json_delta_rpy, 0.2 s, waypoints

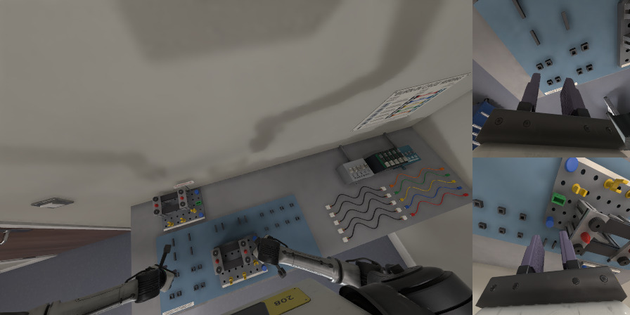R 127 -113 185, 0 0 -100, -48 88 0, 28. L 158 308 185, 0 0 -100, -60 -80 0, 36. Base. Camera 218 -19 1012, 41 -13 -90, -30 -95 0

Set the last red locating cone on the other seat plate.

{"right": {"position": {"x": -1.1, "y": -59.5, "z": -1.0}, "rotation": {"roll": 0.0, "pitch": 0.0, "yaw": 8.0}}, "left": {"position": {"x": -0.1, "y": -0.2, "z": -0.2}}}
